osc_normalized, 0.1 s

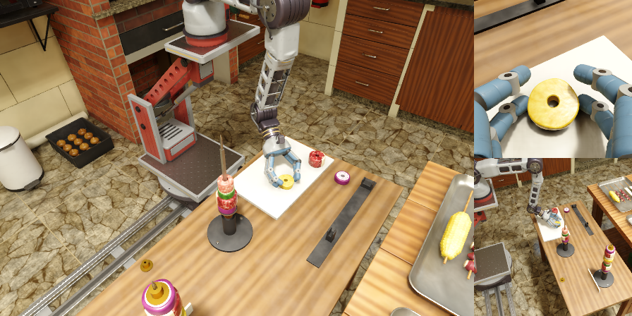R 705 -201 42, 70 -42 -58, -52 -86 0, 43, tips 19 -30 147, 18 29 147, -18 34 147, -18 -34 147. Base. Camera 1068 -861 826, -49 55 -68, 77 63 -4

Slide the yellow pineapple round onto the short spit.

[-0.002, 0.001, 0.083, 0.000, 0.000, 0.000, 0.28, 0.000, 0.000, 0.000, 0.000, 0.000, 0.000, 0.000, 0.000, 0.000, 0.000, 0.000, 0.000, 0.000, 0.000, 0.000]
